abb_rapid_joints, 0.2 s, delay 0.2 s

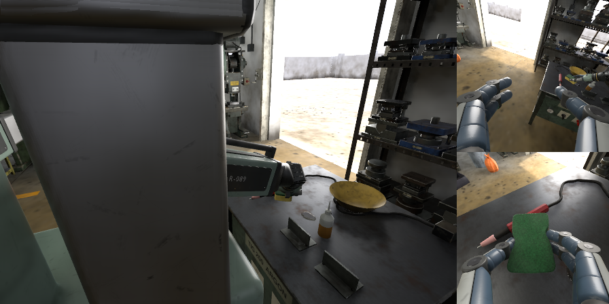R joints 77 69 9 50 -43 16, 290 -659 78, 62 -40 -67, -55 -84 -1, 48, tips 0 -34 146, 12 30 146, -12 31 147. L joints -5 93 42 70 -73 18, 562 -99 341, 22 -93 -31, -95 -28 16, 70, tips 0 45 146, 12 -42 147, -12 -42 147. Torso joints 585. Camera -293 -175 540, 85 -36 -37, -40 -92 -3
T_ROB_R: MoveAbsJ [77.3,69.2,9.0,49.8,-42.9,16.1], vmax, fine, tool0;
T_ROB_R: g_MoveTo 47.6;
T_ROB_R: Set_thumb [0.0,-34.4,145.7];
T_ROB_R: Set_index [11.5,29.5,146.5];
T_ROB_R: Set_middle [-11.5,31.2,146.9];
T_ROB_L: MoveAbsJ [-5.3,92.8,41.6,70.3,-73.3,18.1], vmax, fine, tool0;
T_ROB_L: g_MoveTo 69.8;
T_ROB_L: Set_thumb [0.0,45.2,145.8];
T_ROB_L: Set_index [11.5,-41.7,146.6];
T_ROB_L: Set_middle [-11.5,-41.7,146.6];
Set_torso [584.7];

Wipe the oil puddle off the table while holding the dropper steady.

T_ROB_R: MoveAbsJ [69.8,69.6,5.3,30.0,-26.4,51.1], vmax, fine, tool0;
T_ROB_R: g_MoveTo 31.7;
T_ROB_R: Set_thumb [0.0,-28.4,144.7];
T_ROB_R: Set_index [11.5,27.0,145.8];
T_ROB_R: Set_middle [-11.5,26.5,146.1];
T_ROB_L: MoveAbsJ [-18.4,99.0,24.4,63.3,-63.8,27.2], vmax, fine, tool0;
T_ROB_L: g_MoveTo 63.4;
T_ROB_L: Set_thumb [0.0,45.7,145.8];
